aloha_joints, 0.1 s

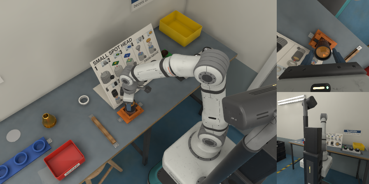R joints -24 11 120 0 49 161, 444 171 99, 0 1 -100, -67 74 0, 64. Torso joints 397. Base. Camera -60 553 1120, 43 -37 -83, -65 -76 1
[-0.415, 0.189, 2.086, 0.008, 0.858, 2.811, 0.58, 0.397, 0.000, 0.000, 0.000]

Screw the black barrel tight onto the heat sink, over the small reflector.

[-0.419, 0.188, 2.089, 0.000, 0.854, 2.637, 0.61, 0.397, 0.000, 0.000, 0.000]
